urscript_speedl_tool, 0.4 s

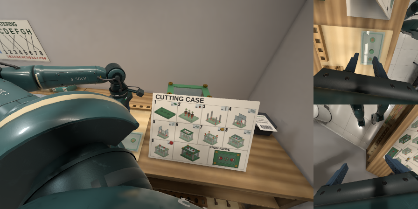R 315 158 -4, 0 100 0, -61 0 80, 110. L -146 384 397, 0 100 0, -29 0 -96, 42. Base. Head 53 38. Camera 541, 0 62 78, 100 0 0

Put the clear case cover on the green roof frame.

speedl(in_tool([0.000, 0.000, 0.000, 0.00, 0.00, 0.00]), a=5) # right
rq_move(0) # right
speedl(in_tool([-0.044, 0.065, 0.161, -0.01, -0.02, -0.32]), a=5) # left
rq_move(159) # left
set_base([0.000, 0.000, 0.000])
set_head([0.00, 0.00])
